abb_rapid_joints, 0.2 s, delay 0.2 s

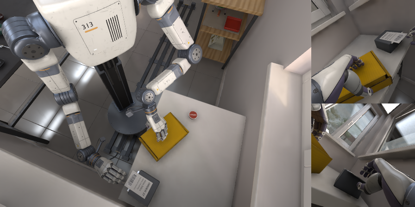R joints -6 8 12 69 -43 55 47, 520 -244 78, 82 39 -42, 38 18 91, 24, tips 15 27 125, 21 67 125, 4 66 125, -13 67 122, -27 69 110. L joints 34 24 -80 109 -4 -79 92, 442 -9 104, 10 -19 -98, -99 -10 -8, 80, tips 15 1 124, 22 -92 126, 4 -96 125, -13 -94 121, -27 -89 108. Torso joints 874. Base. Camera 609 -113 923, -33 23 -91, 57 82 0
T_ROB_R: MoveAbsJ [-5.6,7.7,12.1,68.9,-42.8,54.6,47.3], vmax, fine, tool0;
T_ROB_R: g_MoveTo 24.2;
T_ROB_R: Set_thumb [15.0,27.2,124.6];
T_ROB_R: Set_index [21.2,66.7,125.4];
T_ROB_R: Set_middle [3.5,66.1,125.4];
T_ROB_R: Set_ring [-12.9,67.3,121.7];
T_ROB_R: Set_little [-27.1,69.0,109.5];
T_ROB_L: MoveAbsJ [33.7,23.9,-80.0,109.2,-4.0,-79.1,92.1], vmax, fine, tool0;
T_ROB_L: g_MoveTo 79.8;
T_ROB_L: Set_thumb [15.0,0.8,124.2];
T_ROB_L: Set_index [21.7,-92.4,125.7];
T_ROB_L: Set_middle [4.0,-95.7,125.0];
T_ROB_L: Set_ring [-12.9,-93.8,121.4];
T_ROB_L: Set_little [-27.2,-89.2,108.4];
Set_torso [873.8];
Set_base [0.0,0.0,0.0];

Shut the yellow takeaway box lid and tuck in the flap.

T_ROB_R: MoveAbsJ [-5.5,7.7,12.1,68.6,-42.8,54.6,47.3], vmax, fine, tool0;
T_ROB_R: g_MoveTo 24.3;
T_ROB_R: Set_thumb [15.0,26.9,124.4];
T_ROB_R: Set_middle [3.6,65.3,125.4];
T_ROB_R: Set_little [-27.1,69.2,109.5];
T_ROB_L: MoveAbsJ [34.8,23.3,-76.7,106.4,8.3,-78.4,88.1], vmax, fine, tool0;
T_ROB_L: g_MoveTo 86.5;
T_ROB_L: Set_thumb [15.1,3.7,124.2];
T_ROB_L: Set_index [20.7,-97.4,125.7];
T_ROB_L: Set_middle [3.9,-98.7,125.8];
T_ROB_L: Set_ring [-12.9,-98.0,121.3];
T_ROB_L: Set_little [-27.8,-96.9,106.1];
Set_base [-0.1,0.2,0.0];
